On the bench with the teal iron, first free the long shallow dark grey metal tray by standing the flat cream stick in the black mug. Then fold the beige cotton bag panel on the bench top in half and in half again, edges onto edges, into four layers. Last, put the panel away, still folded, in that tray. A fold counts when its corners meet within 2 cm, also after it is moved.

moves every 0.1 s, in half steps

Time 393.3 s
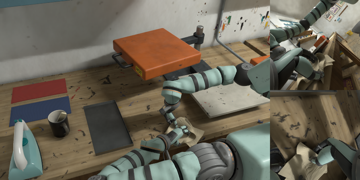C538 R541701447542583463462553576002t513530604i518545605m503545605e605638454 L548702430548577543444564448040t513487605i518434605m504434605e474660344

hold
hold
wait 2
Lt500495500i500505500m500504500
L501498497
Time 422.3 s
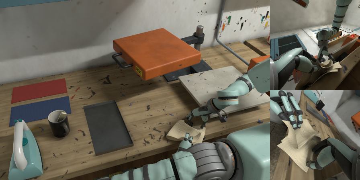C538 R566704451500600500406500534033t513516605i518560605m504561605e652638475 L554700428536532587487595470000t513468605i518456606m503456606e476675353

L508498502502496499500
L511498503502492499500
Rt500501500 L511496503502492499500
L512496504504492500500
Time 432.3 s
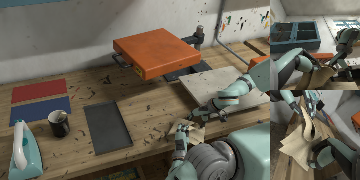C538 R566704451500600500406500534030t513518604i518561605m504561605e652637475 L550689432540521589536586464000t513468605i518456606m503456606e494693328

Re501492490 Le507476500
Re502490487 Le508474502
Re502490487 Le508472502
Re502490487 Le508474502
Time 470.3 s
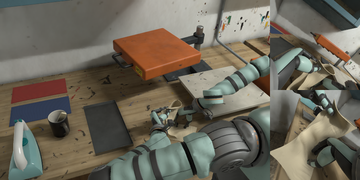C538 R549704450491599492405494531024t513521604i518557606m504558605e639626462 L531675444568513572572501431000t513468605i518456606m503456606e480644341

hold
hold
hold
R503496498500502504500
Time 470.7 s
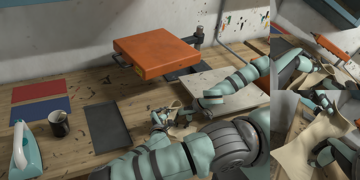C538 R549704450491599492405494531024t512521604i518557606m504558605e639626462 L531675444568513572572501431000t513468605i518456606m503456606e480644341

R503496498501502506500
hold
R504498500502500503500
R503498501501500506500t501501500
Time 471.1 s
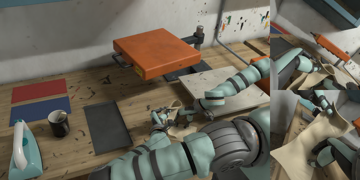C538 R549704450487599493406490531024t512521604i518557606m504558605e641629462 L531675444568513572572501431000t513468605i518456606m503456606e480644341

R502496499
R503498498502500503500
R503498498502500503500
Rt500499500
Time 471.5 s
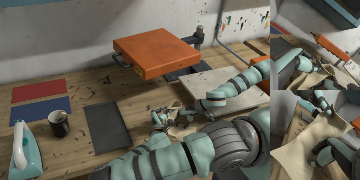C538 R549704450485599494406487531023t513522604i518557606m504558605e642631462 L531675444568513572572501431000t513468605i518456606m503456606e480644341

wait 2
Ri499505500m500505500
Ri499507501m500507502
Ri499507501m500507502
Ri500508500m500507501
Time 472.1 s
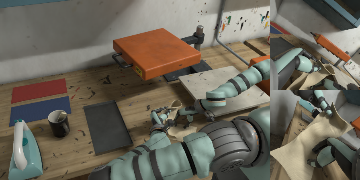C538 R549704450485599494406487531030t513522604i517563606m504564607e643631462 L531675444568513572572501431000t513468605i518456606m503456606e480644341

Ri500508500m500505500
Ri500508500m500505500
Ri501508500m500505500
Ri501508499m500505499
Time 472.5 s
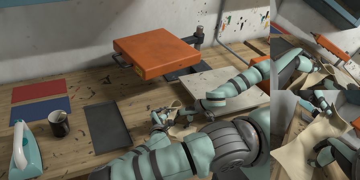C538 R549704450485599494406487531038t513521604i517573606m504570607e643631462 L531675444568513572572501431000t513468605i518456606m503456606e480644341

Ri501507499m500505499
Ri500506499m500505499
Rm500506500
Rm500506500
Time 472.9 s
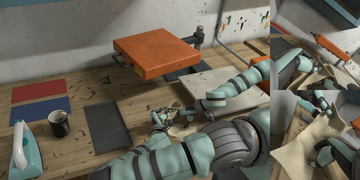C538 R549704450485599494406487531044t513522604i518580606m503575606e643631462 L531675444568513572572501431000t513468605i518456606m503456606e480644341

hold
hold
Rm500501499
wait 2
L505498497502498503500
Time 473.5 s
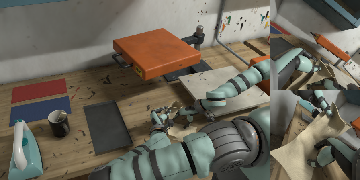C538 R549704450484599494406487531046t513522604i518580605m503581605e643631462 L531675444568513572572501431000t513468605i518456606m503456606e480644341

L507500496505498509500
L509500495505498509500
L509498495505498509500
L510498496505500509500
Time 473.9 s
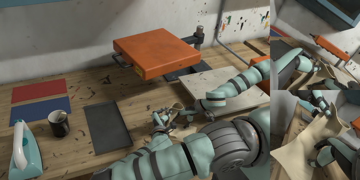C538 R549704450484599494406487531047t513522604i518581605m503581605e643631462 L532675443567514573573507432000t513468605i518456606m503456606e480647341

L508500498505500509500
L507500496505498509500
L509500495505498509500
L509500495504498510500
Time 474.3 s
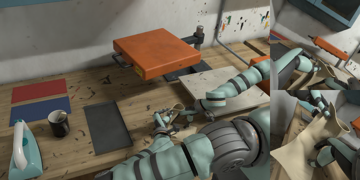C538 R549704450485599494406487531047t513522604i518581605m503581605e643631462 L533676443565515575573515433000t513468605i518456606m503456606e482649340

L507498496505498509500
L507498496506498510500
L507500496506498510500
L509500495505498509500
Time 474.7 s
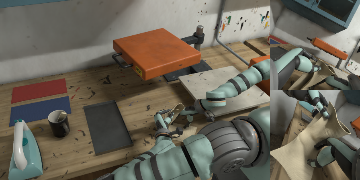C538 R549704450485599494406487531047t513522604i518581605m503581605e643631462 L534677442562517576573523435000t513468605i518456606m503456606e483651339

L509500495505498509500
L509500495505500509500
L510500496504500510500
L508500498504498510500
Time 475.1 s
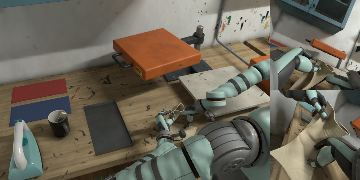C538 R549704450485599494406487531047t513522604i518581605m503581605e643631462 L535677441561518577572530437000t513468605i518456606m503456606e484653339

L507500496505498509500
L509500495505498509500
L509500495505498509500
L509500495505498509500
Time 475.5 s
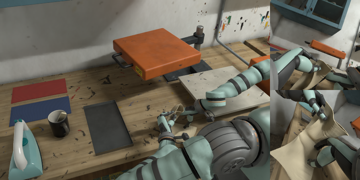C538 R549704450485599494406487531047t513522604i518581605m503581605e642631462 L536678440558519579570537440000t513468605i518456606m503456606e486656338

L509500495504500510500
L509498495504500510500
L509500495505498509500
L510500496505498509500
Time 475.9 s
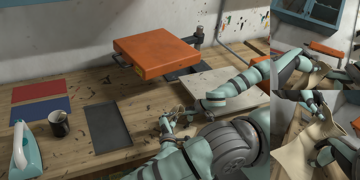C538 R549704450485599494406487531047t513522604i518581605m503581605e642631462 L538679440556521581568544442000t513468605i518456606m503456606e487658337

L510500496505498511500
L509500495506498510500
L509500495505498509500
L509500495504498510500
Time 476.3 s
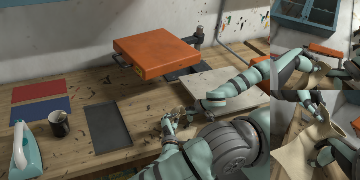C538 R549704450485599494406487531047t513522604i518581605m503581605e642631462 L539679439553521582566551445000t513468605i518456606m503456606e489660336

L509500495504500510500
L509500495505500509500
L509500495505498509500
hold
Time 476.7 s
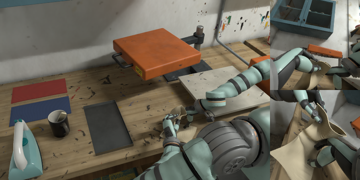C538 R549704450485599494406487531047t513522604i518581605m503581605e642631462 L540680438551522583563557447000t513468605i518456606m503456606e490662336

hold
hold
R504490500
R508484502
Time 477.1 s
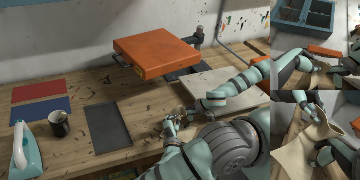C538 R549703450485599494406487531047t513521604i518581605m503581605e643630462 L540680438550522584562558447000t513468605i518456606m503456606e490662336

R515486505 L506498499501500502500
R521490508 L508502498501500506500
R526492508 L507504496502500508500
R526492508501500497500 L507502496502498508500
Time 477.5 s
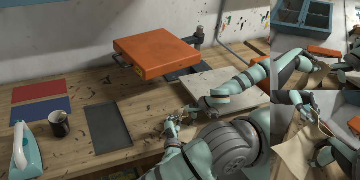C538 R553701452484599494406487531048t513521604i518581605m503581605e647628463 L541681438549523584560561448000t513468605i518456606m503456606e491663335

R523490507501498494500 L507502496502498508500
R522490505 L507504496502500508500
R521492504502496496500 L507504496502498508500
R520492502501496494500 L508504498502498508500
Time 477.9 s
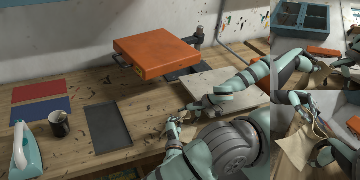C538 R558700454488599495405490529048t513521604i518581605m503581605e649624464 L542683437547524585557565450000t513468605i518456606m503456606e492665335

R520490502501496494500 L508504498502500508500
R519490500503496493500 L509502495504500510500
R515492498502496492500 L507502496504498510500
R513492499502496492500 L507504496502498508500
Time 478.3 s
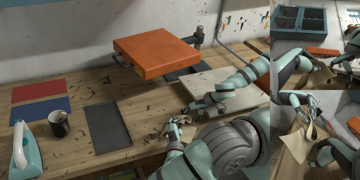C538 R562698454494600496404495526048t513521604i518581605m503581605e649619465 L543684437544525586553571452000t513468605i518456606m503456606e493666334

R515492498502496492500 L507504496502500508500
R515490498503496493500 L508502498502500508500
R514492496503496493500 L508502498502498508500
R514492496502494492500 L507502496502498508500
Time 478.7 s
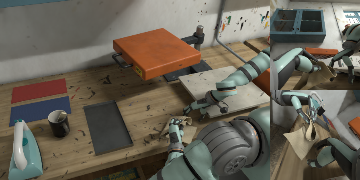C538 R565697454500600498403500523048t513521604i518581605m503581605e648614465 L544685436542526587549574454000t513468605i518456606m503456606e495668334

R512492497502494492500 L505502497502500508500
R512492497501496494500 L505502497501500506500
L505500497500500504500
R504496500
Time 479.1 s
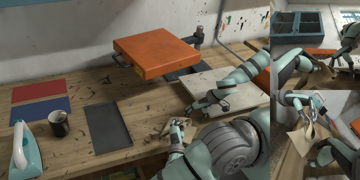C538 R566696453503600499402503520048t513521604i518581605m503581605e648610465 L545686436540527587546577455000t512468605i518456606m503456606e495668334

hold
hold
L502498499
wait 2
L506500499502500503500
L508502498504500507500
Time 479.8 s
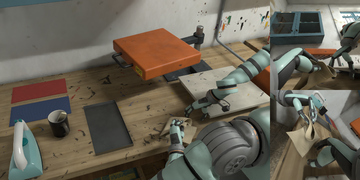C538 R566696454503600499402503520048t513521604i518581605m503581605e648610465 L545687436540527587545577455000t512468605i518456606m503456606e496668334

L507504496505500509500
L507504496505500509500
L507504496505502509500
L507504496504502510500
